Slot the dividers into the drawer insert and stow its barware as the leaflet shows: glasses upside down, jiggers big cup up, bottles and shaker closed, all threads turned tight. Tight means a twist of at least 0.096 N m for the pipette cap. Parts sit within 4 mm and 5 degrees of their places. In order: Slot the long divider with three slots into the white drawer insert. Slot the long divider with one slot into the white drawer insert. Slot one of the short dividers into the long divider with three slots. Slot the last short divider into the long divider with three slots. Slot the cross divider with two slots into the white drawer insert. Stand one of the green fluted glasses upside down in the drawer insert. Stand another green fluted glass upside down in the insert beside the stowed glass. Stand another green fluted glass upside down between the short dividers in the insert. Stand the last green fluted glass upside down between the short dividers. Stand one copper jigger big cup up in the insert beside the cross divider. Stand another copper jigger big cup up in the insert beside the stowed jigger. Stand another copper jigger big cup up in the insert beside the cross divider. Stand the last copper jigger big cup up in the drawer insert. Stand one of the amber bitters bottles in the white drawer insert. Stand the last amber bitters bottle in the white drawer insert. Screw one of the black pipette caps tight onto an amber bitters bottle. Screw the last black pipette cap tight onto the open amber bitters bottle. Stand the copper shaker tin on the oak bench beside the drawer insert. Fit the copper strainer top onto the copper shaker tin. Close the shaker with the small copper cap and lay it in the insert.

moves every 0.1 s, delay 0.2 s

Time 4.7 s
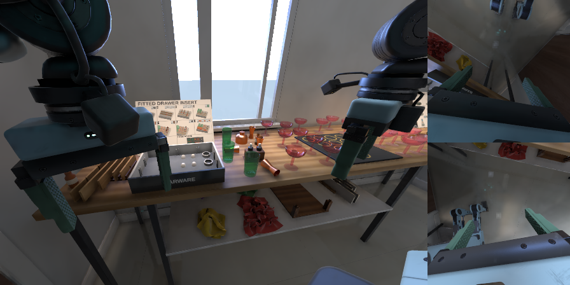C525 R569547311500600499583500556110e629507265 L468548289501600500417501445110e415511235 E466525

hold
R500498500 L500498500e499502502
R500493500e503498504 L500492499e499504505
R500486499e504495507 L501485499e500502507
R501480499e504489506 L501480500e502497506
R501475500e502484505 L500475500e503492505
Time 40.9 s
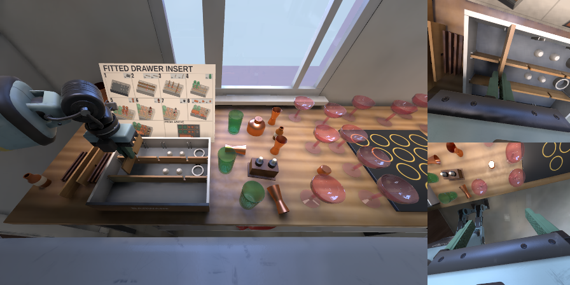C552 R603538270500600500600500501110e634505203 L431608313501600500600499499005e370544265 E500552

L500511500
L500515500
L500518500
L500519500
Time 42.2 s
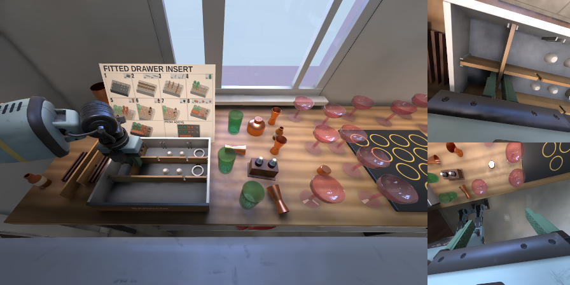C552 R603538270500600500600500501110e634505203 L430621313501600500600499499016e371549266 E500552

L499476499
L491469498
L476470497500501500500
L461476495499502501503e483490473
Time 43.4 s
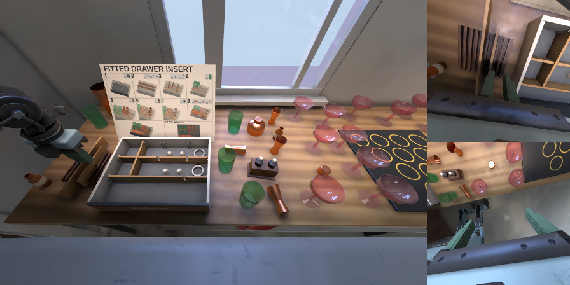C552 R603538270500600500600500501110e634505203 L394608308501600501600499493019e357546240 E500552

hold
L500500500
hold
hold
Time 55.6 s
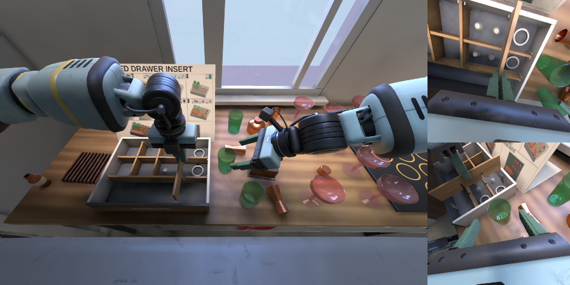C552 R518599309434571525537501593085e616518275 L476602306500600496600500499005e401538290 E500552

L500500500
hold
hold
hold
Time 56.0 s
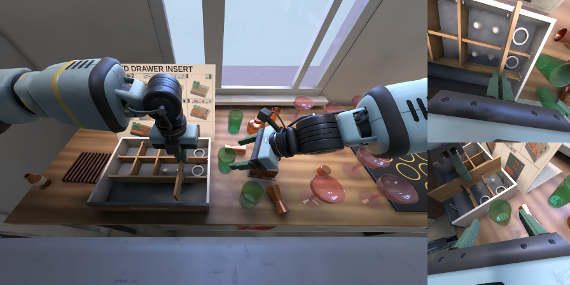C552 R517599310434571526537500593085e616520276 L476602306500600496600500499005e401538291 E500552

R491510505 L499502500499499500500
R483521510 L499504500
R481523509 L499508501499500499500
R484517507 L500509501
R488512504 L500506501
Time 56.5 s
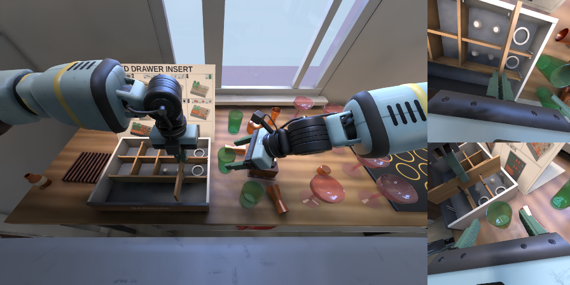C552 R513604312434571526537500593085e613525280 L476603306500600495600500500005e401539291 E500552

R491509503 L500503501501500500500
R494506503 L500505501503500500500
R496505502 L500508500505500500500
L500511500
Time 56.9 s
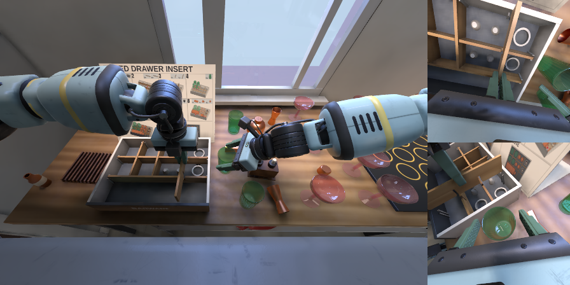C552 R508610314434571526537500593085e609533285 L476605307501600495600499499005e401540291 E500552

L500514500501500500500
L500519500
L500522500
L500522500
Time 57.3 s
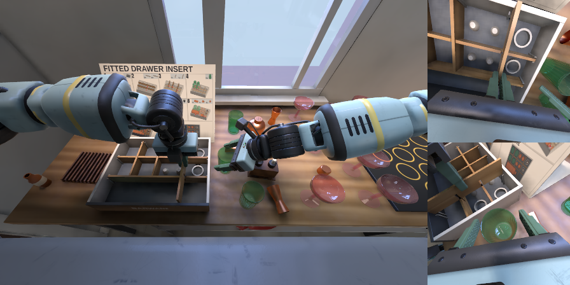C552 R507611315434571526537500593085e608534286 L476611306501600500600499499005e401544291 E500552

L500520500
L500512500
hold
R500500501500500501460
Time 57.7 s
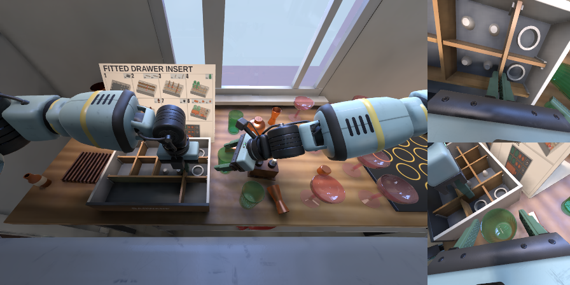C552 R507611315434571526537500593085e608534286 L476620306501600500600499499005e401548291 E500552

R500500501500500501460
R500500500500500500460
R500500500500500500460
R500500500500499500490
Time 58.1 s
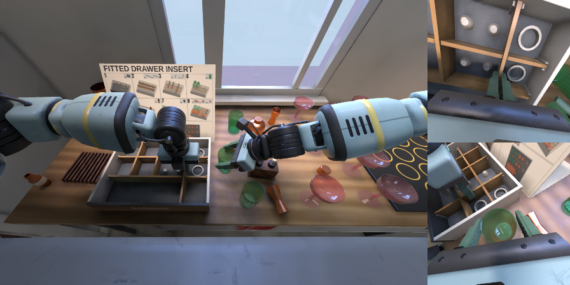C552 R507611315434570526537500593064e609535286 L476620306501600500600499499005e401548291 E500552

R500500500500499500490
R500500501500500500490
hold
hold
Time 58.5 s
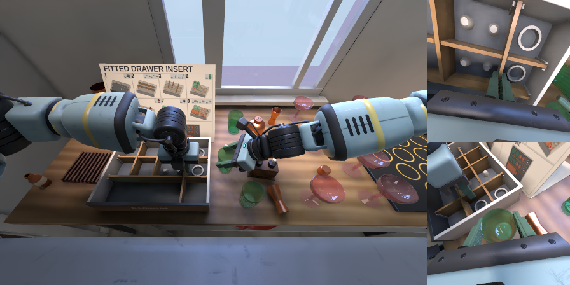C552 R507611315434570525536500593060e608534286 L476620306501600500600499499005e401548291 E500552

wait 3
L500503499500500500511
hold
R500500500
hold
R500492500 L500489500
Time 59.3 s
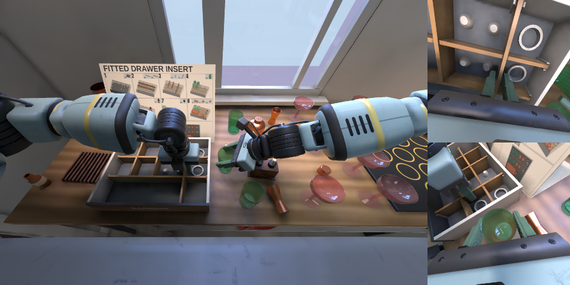C552 R507611315434570525536500593060e608534286 L476621306501600500600499499016e401548291 E500552

R500477500 L500469501
R500465499498501501500e502472491 L500456500500499499500e497474497
R499459499495503505500e508479488 L500453499500499498500
R499460499492505509500e514488486 L502455500500498494540
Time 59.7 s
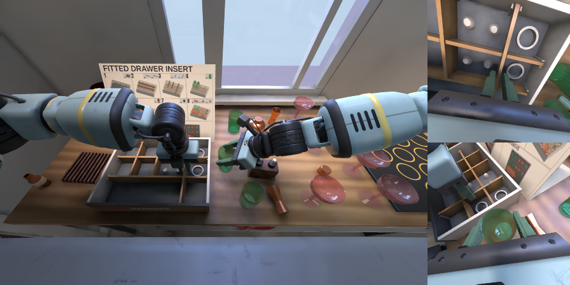C552 R507607315434570526536501593060e608529285 L476614306501600500600499499016e401545291 E500552

R499464499489506511500e516498487 L503458500500496489540
R497468499487506512500e514505490 L504461500501495485540
R496471499487507513500 L504464501501495483540
R496477498487507513500 L503469500501495483536
